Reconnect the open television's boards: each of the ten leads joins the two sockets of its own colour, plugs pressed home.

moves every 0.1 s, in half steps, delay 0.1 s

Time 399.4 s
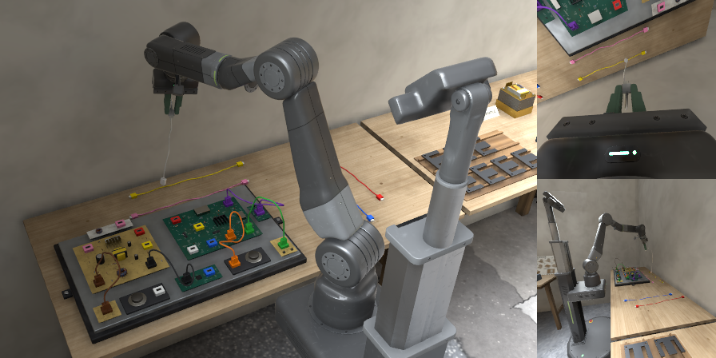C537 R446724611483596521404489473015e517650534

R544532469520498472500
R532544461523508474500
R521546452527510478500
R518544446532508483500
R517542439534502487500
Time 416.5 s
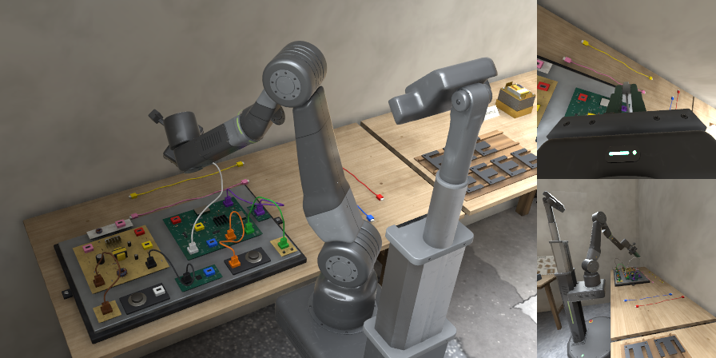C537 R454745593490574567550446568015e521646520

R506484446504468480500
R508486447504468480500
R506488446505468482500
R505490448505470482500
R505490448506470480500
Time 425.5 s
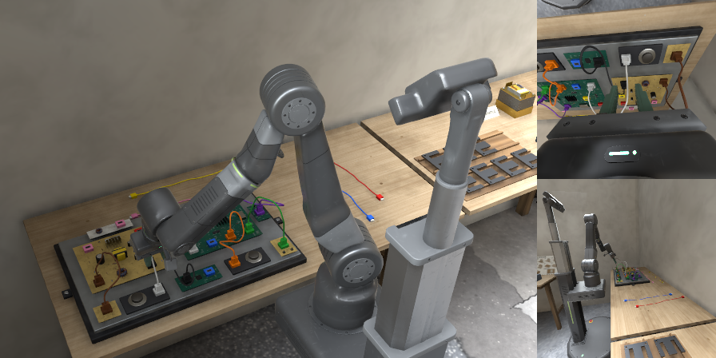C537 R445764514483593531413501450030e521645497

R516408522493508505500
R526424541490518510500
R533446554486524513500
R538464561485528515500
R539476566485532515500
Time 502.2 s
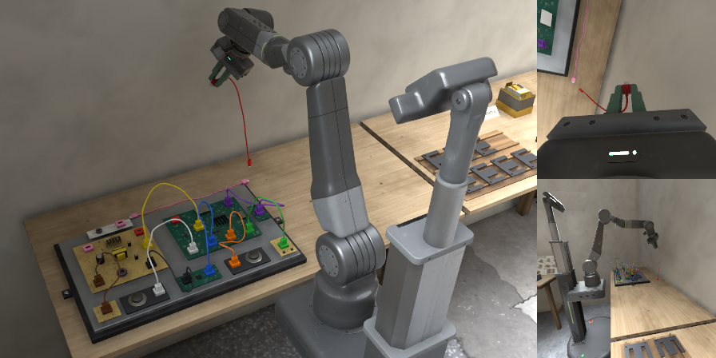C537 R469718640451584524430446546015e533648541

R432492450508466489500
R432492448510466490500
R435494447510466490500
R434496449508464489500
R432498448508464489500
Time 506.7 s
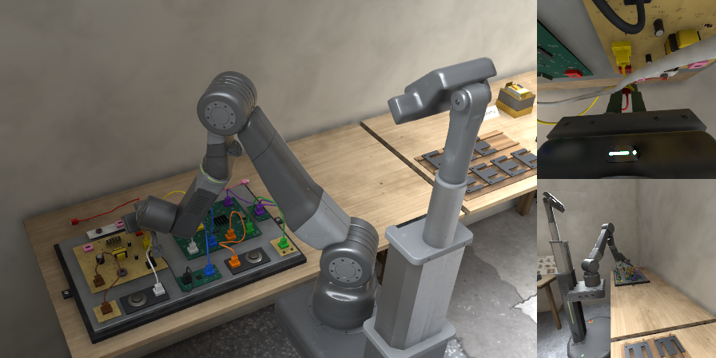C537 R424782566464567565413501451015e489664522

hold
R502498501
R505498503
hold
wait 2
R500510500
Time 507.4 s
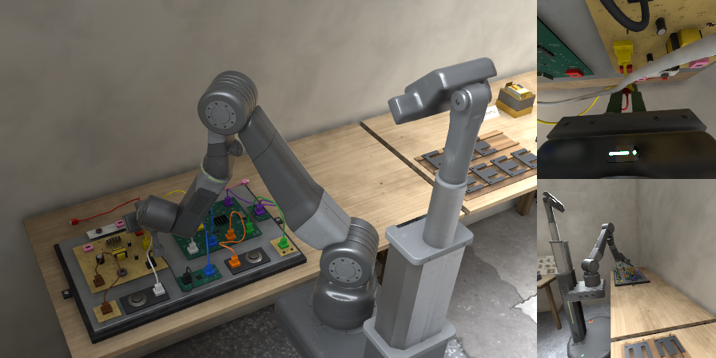C537 R424782567464567565413501451015e489664522

R497524501
R499528502
R502524501
R504520502
R503518499
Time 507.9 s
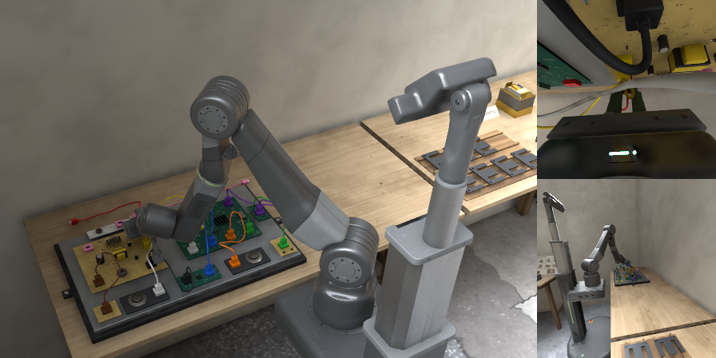C537 R424788567464567565413501451015e485668524

R503520499
R502524501499500497500
R503518499
hold
hold
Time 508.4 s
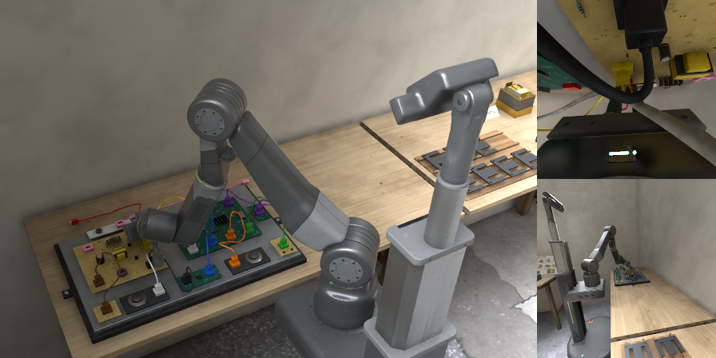C537 R424790567464565567412501452015e483670525

R503508499
R503498499
R503496499
hold
hold
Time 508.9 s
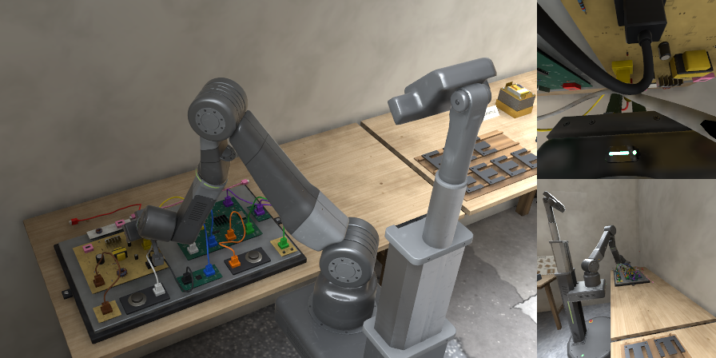C537 R424790567465567565413501451015e484669524

R503496499500500500515
hold
hold
R503496499
hold
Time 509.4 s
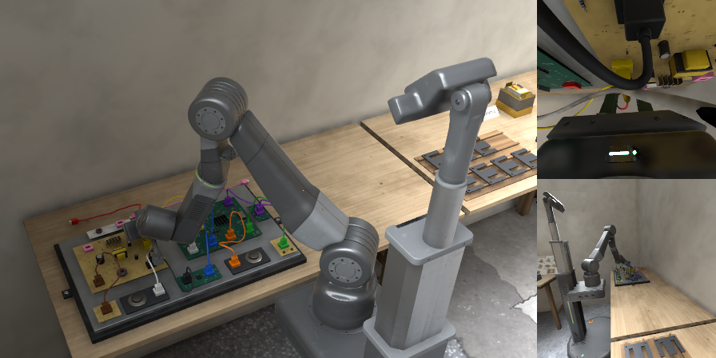C537 R424789567465567565413501451030e484669524

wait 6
R503496499
R506486494500500496500
R511470483499502488500
R515456476494504481500
R516444474486506475500
R515442476476504476500
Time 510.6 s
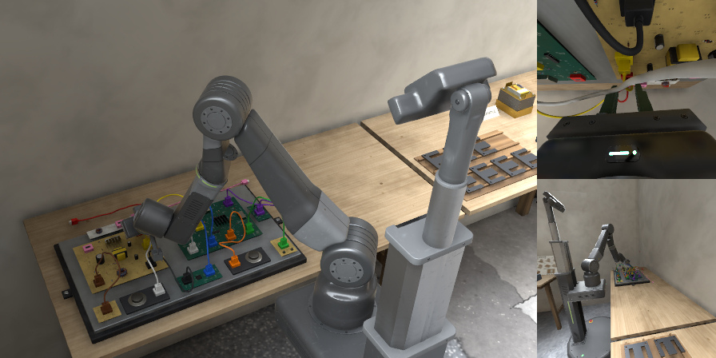C537 R425784564471571565412508453030e488664518

R513444480467502485500
R509446487464504495500
R507444490464506504500
R506440492468510510500
R504436493474518518500
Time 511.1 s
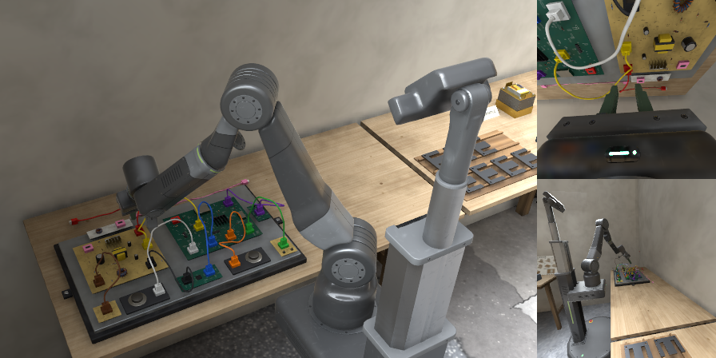C537 R428769560481589542412503453030e502654513

R503432495480524521500
R503430499482526520500
R499432502482526520500
R493434505482526522500
R483444511482526522500
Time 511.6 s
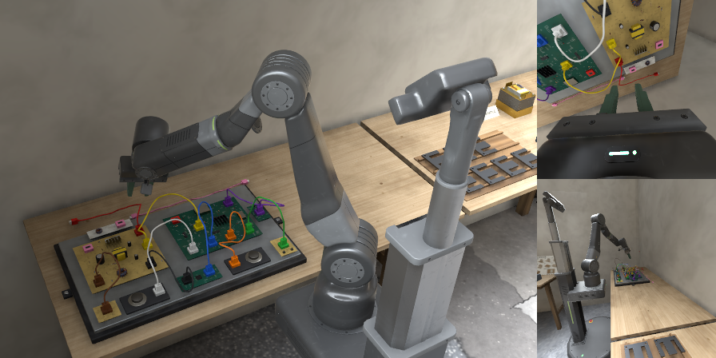C537 R428750559471591529406478474030e516647513

R466460521482526517500
R450480526479528514500
R441500530477528513500
R440516532476528510500
R442526532475526509500
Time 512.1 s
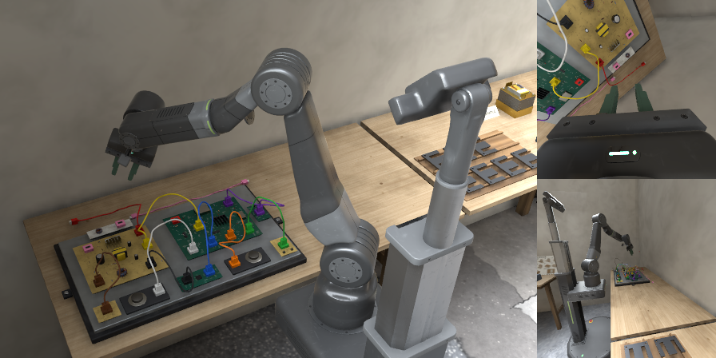C537 R417742564463591520408461505030e514649516

R443532531473526508500
R446536530473526508500
R446540528473524508500
R448542529473524508500
R449546527471524507500
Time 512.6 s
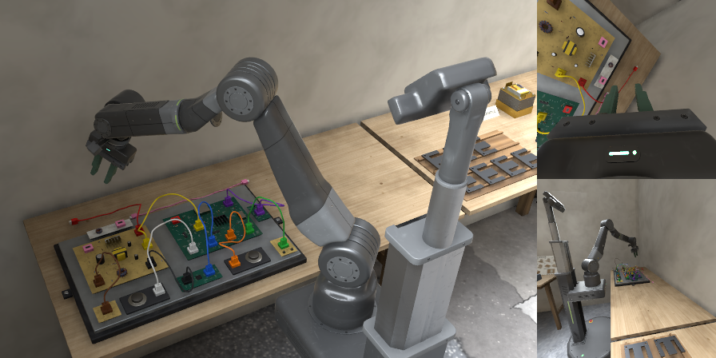C537 R401752573460591506416460537030e497659526

R450548526471524507500
R450550526469522506500
R452552526469522506500
R454556523469522506500
R457558520469522506500
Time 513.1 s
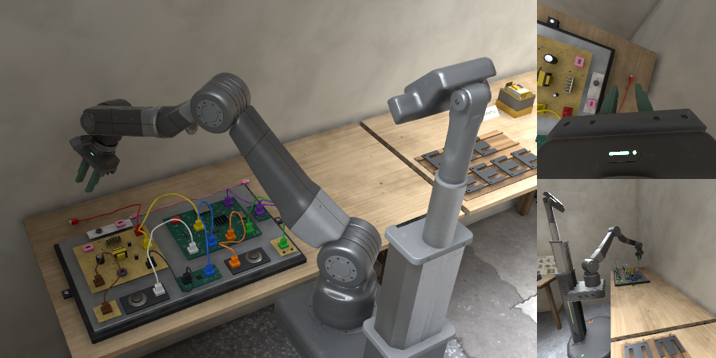C537 R386766580454588490429471564030e483674538

R462562520469520506500
R467566519468520505500
R475568514469518504500
R484566509472516501500
R490558506479512500500
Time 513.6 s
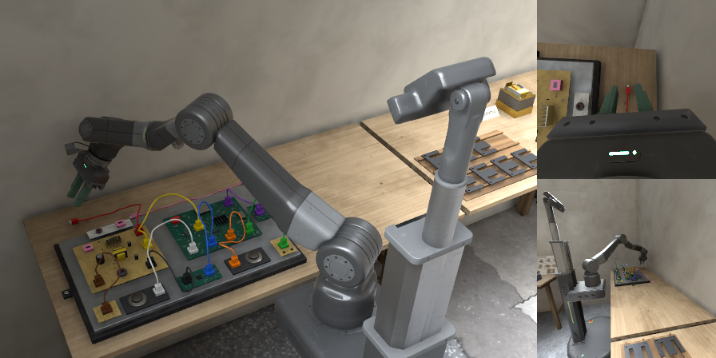C537 R376784585447581474444491583030e473694550

R497544501488506501500
R502526501495502502500
R502508501
R503500499
R502498496500500500500
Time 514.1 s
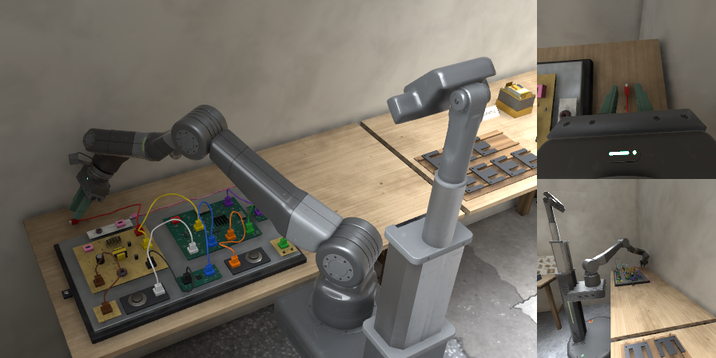C537 R374795587446578468449500586030e470703554

hold
R502504501497500505500
R504516502492502514500
R504526500490502515500
R503526499492500511500
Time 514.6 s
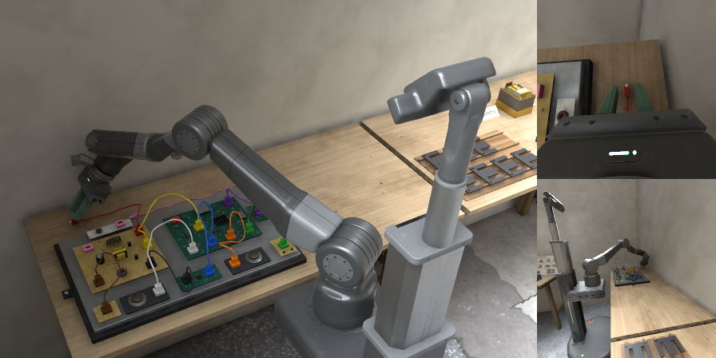C537 R374796586442574467450500587030e471704556

R503518499
R503506499
hold
hold
R503498499500502500470
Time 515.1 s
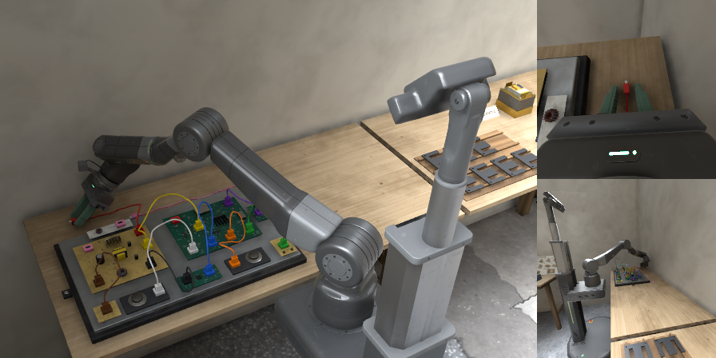C537 R374801586438570464450500587030e471707558

hold
hold
hold
hold
hold
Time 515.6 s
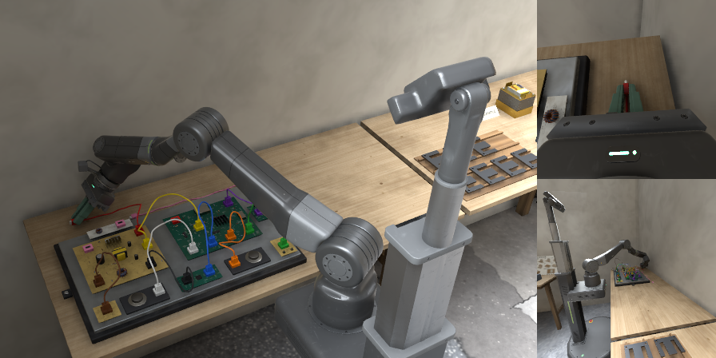C537 R374801586438570464451501587009e471706558

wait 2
R504480500497502501500
R507462499494506499500
R511448497488512496500
R513446493484518492500
R514444494479522489500
R517446493474524489500
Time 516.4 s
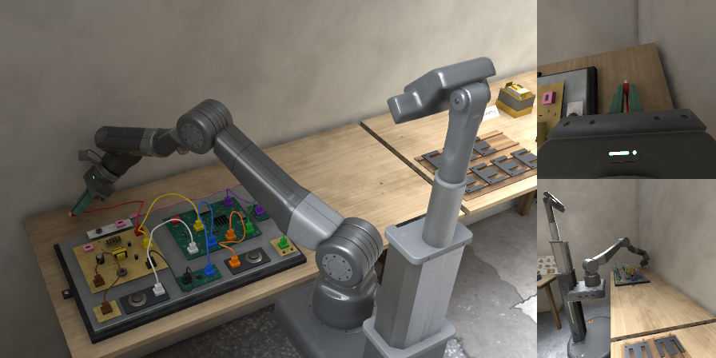C537 R376791586437569464459509591009e474699556

R519448494474526489500
R520448492474526489500
R521448491474524489500
R522450489474524489500
R524450488474524489500
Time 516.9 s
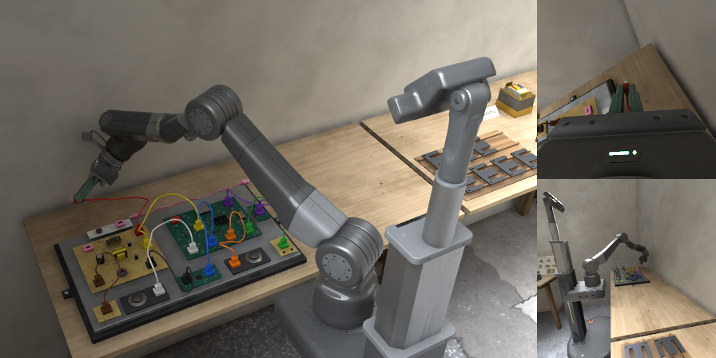C537 R380778584436567463484535592009e480688554

R525452486474524489500
R525452486475524487500
R528454486475524487500
R529454484475524487500
R529456484473524488500
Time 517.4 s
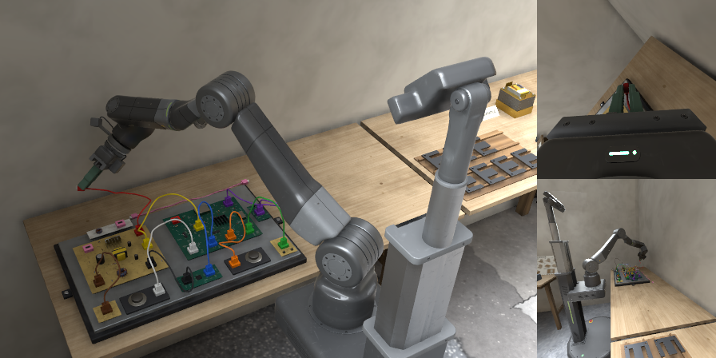C537 R386765580435566462510556582009e487678550

R529456484473524488500
R531458485475524487500
R534460482475522487500
R534462482474522486500
R536464483474524486500
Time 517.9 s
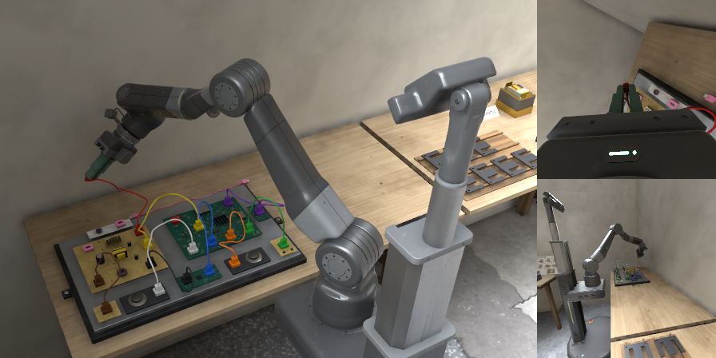C537 R394754576434565461535571561009e495668546

R538464484475524487500
R541466483475524487500
R541470483474522486500
R542474486474522486500
R544478490474524486500
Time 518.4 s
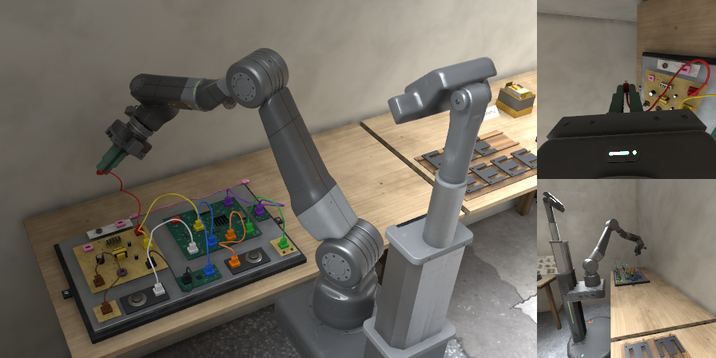C537 R404745572434564460555577532009e504660541

R546480490474524484500
R546482490476522485500
R546484490476522485500
R545486492475524487500
R546490495475524487500
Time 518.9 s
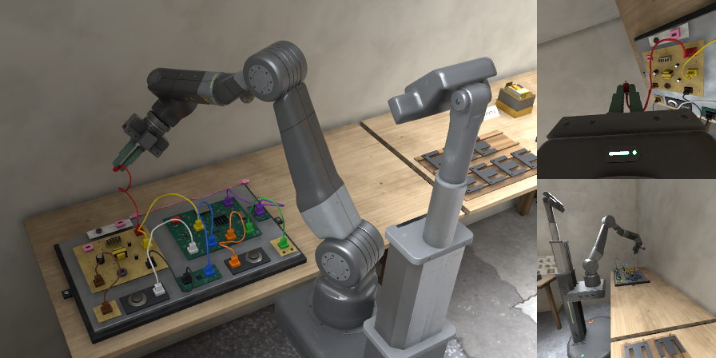C537 R416740569434564460570572500009e513653537

R546492495474524484500
R545494497474524484500
R546496499476524485500
R545498501476524485500
R544498503476524485500
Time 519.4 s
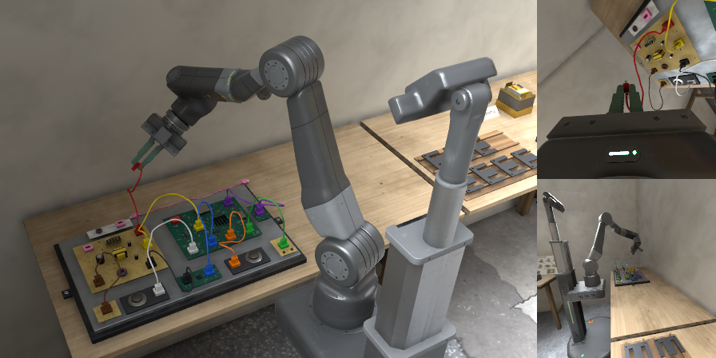C537 R428739569433563460575558467009e521649534

R542502506475526487500
R540504510477526488500
R537508515478526486500
R533510520476524485500
R529514522475524487500
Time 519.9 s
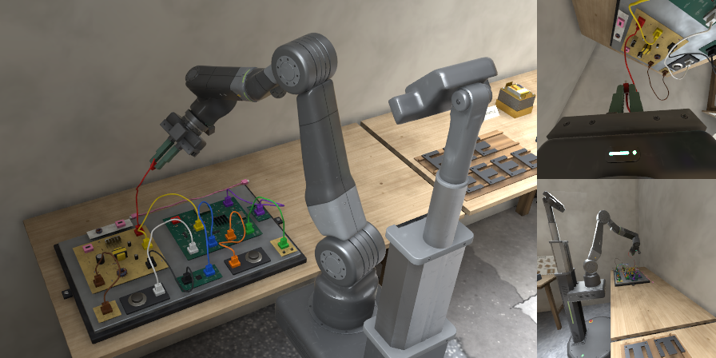C537 R439740571432563463569537438009e526647534

R524520524475526487500
R518524526475526487500
R512528524475522487500
R509536521479520489500
R509546514482516491500
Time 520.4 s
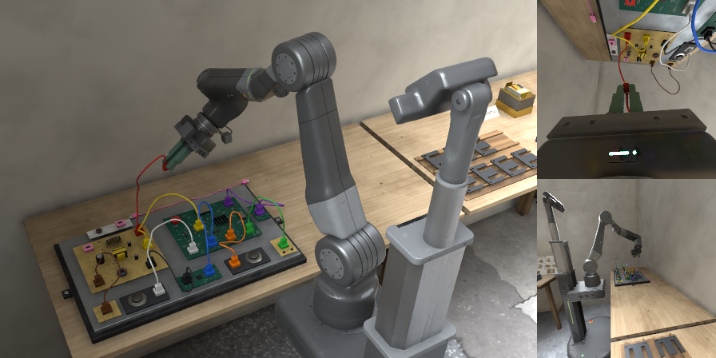C537 R444746578432563463555511418009e526649539

R507566508488510493500
R504586505493504496500
R502598501
R500598500
R501582498
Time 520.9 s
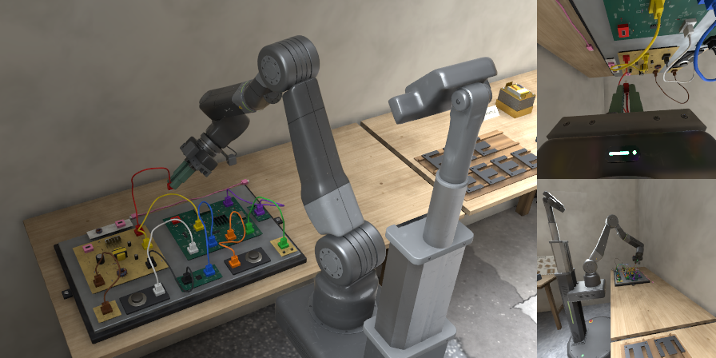C537 R445766581432563462549499413009e518657551

R501562498
R503542499
R503526499503500499500
hold
R501500498
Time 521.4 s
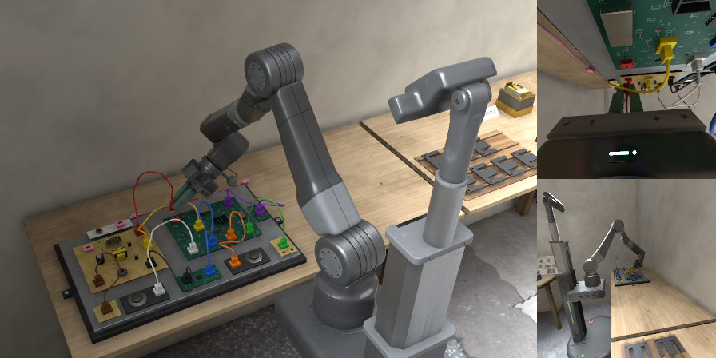C537 R445782581433563462549500413009e511665559

hold
hold
R507510499498502499500
R513522498
R510526498
R504524497
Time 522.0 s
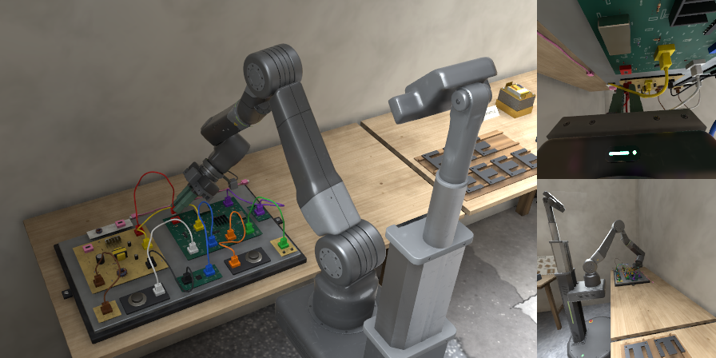C537 R446785581433564463548499412009e511666561

R501522498
R501518498
R503522499
R501528498
hold
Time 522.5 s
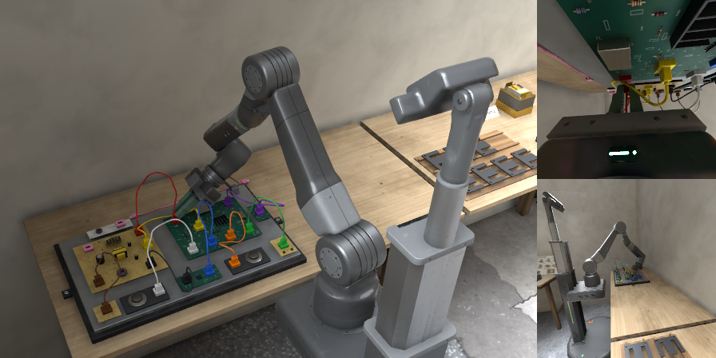C537 R447789581431562462548500412009e509669564

hold
R501508498
R501500498
R501498498
hold
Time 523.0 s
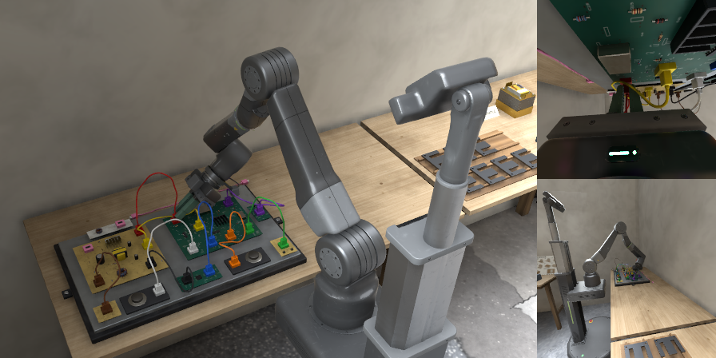C537 R447789581432563462548499412009e509670564

hold
R501496498500500500521
hold
hold
hold
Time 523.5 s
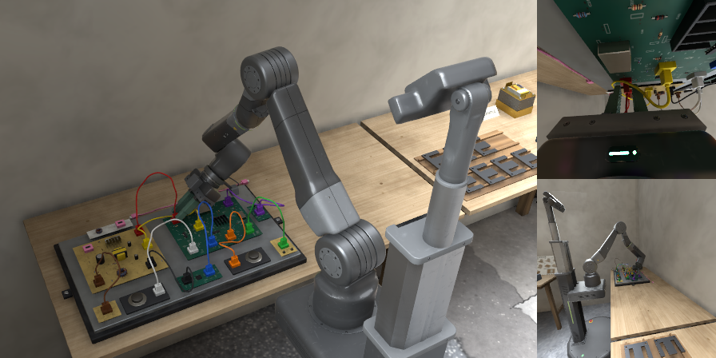C537 R447789581433564462548499412029e509669563

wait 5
R501498498
hold
hold
R503486499502500496500
R504466502504498488500
R504448500509496480500
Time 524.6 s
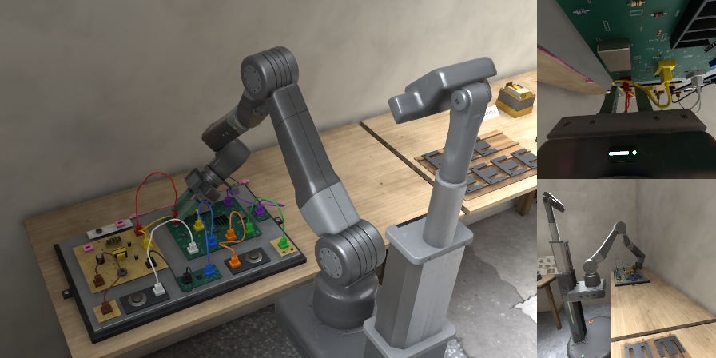C537 R447788581433565463548499412030e510668562

R503440499512496473500
R501436498516496470500
R500436500519500469500
R500430500520502472500
R501416498516504479500
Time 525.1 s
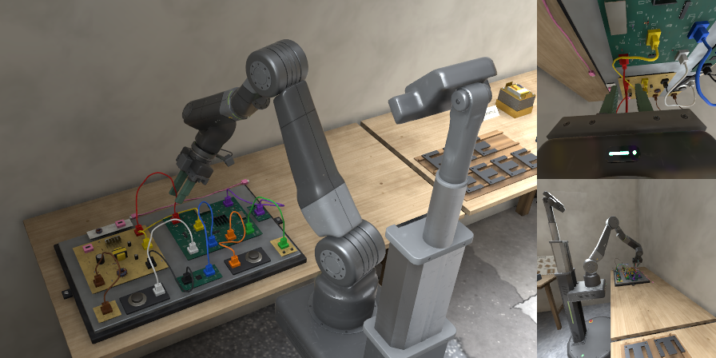C537 R447772581452583470550497413030e513656545

R501406498513502489500
R502402496508496498500
R502414496508486506500
R501436494512478511500
R500456491514472512500
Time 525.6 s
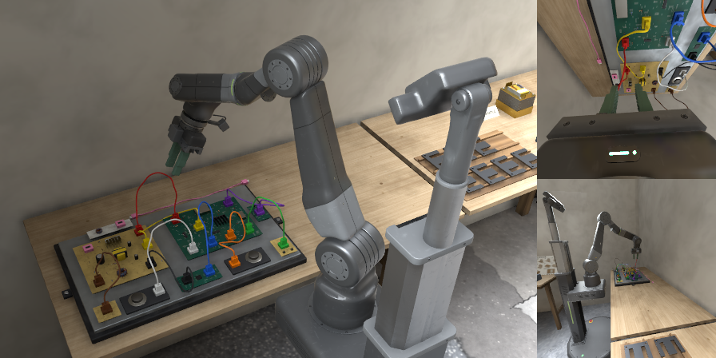C537 R447748581460589479552504415030e523648532

R499466488515468515500
R500472487517468516500
R500476482518468514500
R498478478516468513500
R493480478516468513500
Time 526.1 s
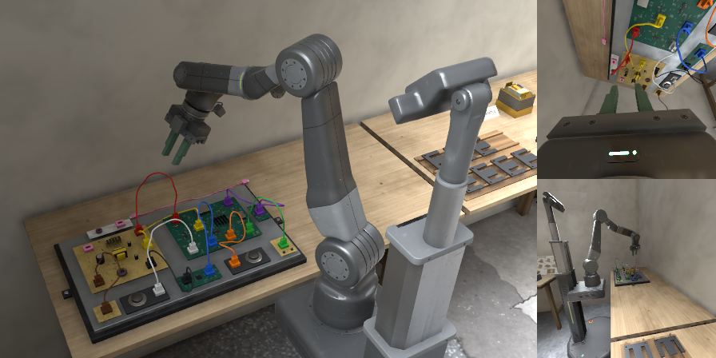C537 R446739578455587480572523435030e528645527

R490482481516468513500
R484486483517468511500
R479490489517468511500
R475494496516468513500
R473498504516468513500
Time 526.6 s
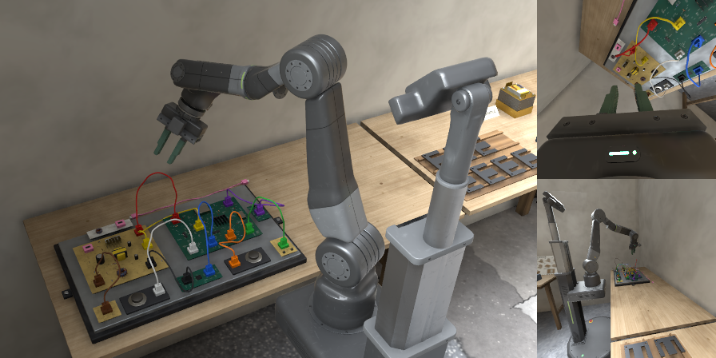C537 R442735573451585479584540465030e530644525

R472500510517468511500
R473502513518468512500
R475504514518470514500
R475506516518470514500
R476508519518470512500
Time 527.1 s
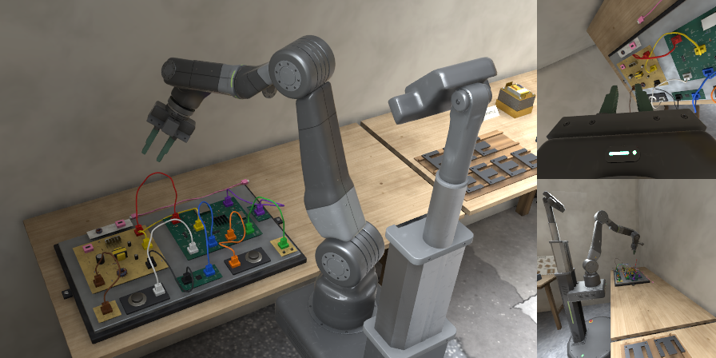C537 R435736575448582477585553498030e524647528

R476510519520470513500
R477510517520470513500
R479512518520470513500
R480514521520470513500
R481516519521470511500
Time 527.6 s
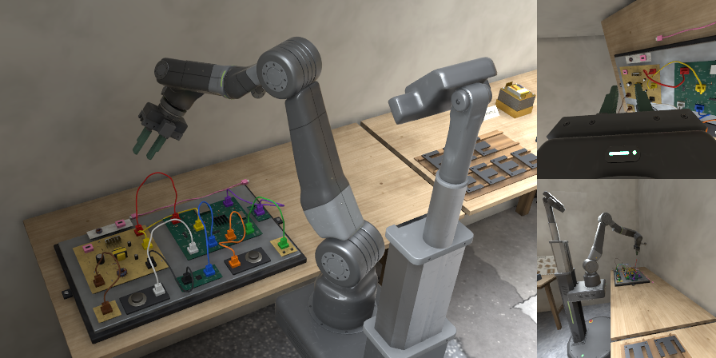C537 R428739581445580477573560532030e518650534

R481516519521470511500
R481516519520470513500
R482518520520472513500
R484518521520472513500
R485518519521470511500
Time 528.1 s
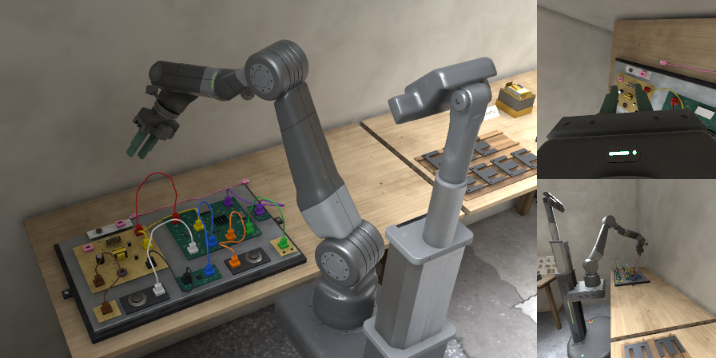C537 R422744587443578476553558562030e512655540

R485522519521470511500
R484524517521470511500
R487526516520472513500
R489526512520472513500
R492528511521470511500
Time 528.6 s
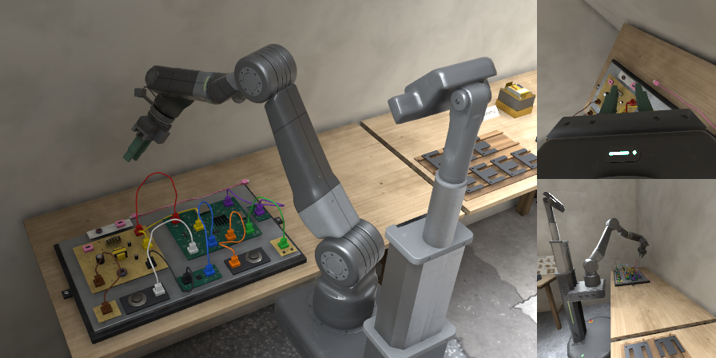C537 R417751592441577475526548584030e507660546

R493530510521470511500
R496534507519470510500
R498534504519470510500
R499536502521470511500
R502536501521470511500
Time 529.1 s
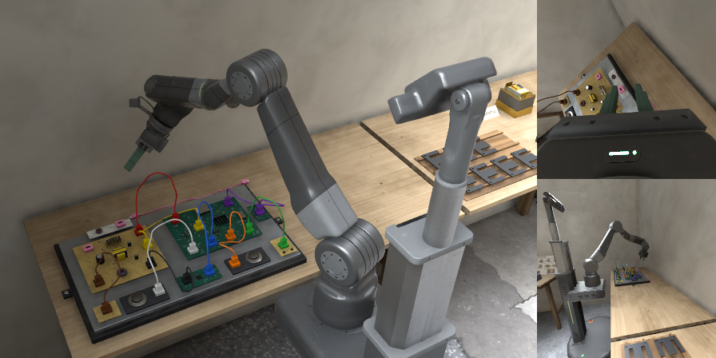C537 R415760594441576472496532595030e502665551

R503536499519468510500
R503534499519468510500
R503536499518470512500
R501538498518472512500
R501548498515476510500
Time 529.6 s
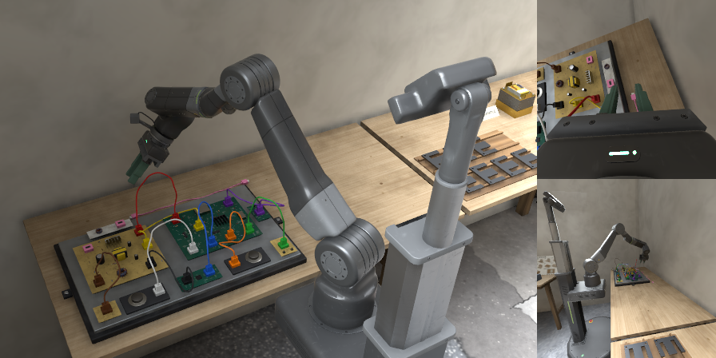C537 R415770595441575469465512593030e499670555

R503560499511482508500
R503572499509490505500
R503580499504496502500
R503572499
R503552499
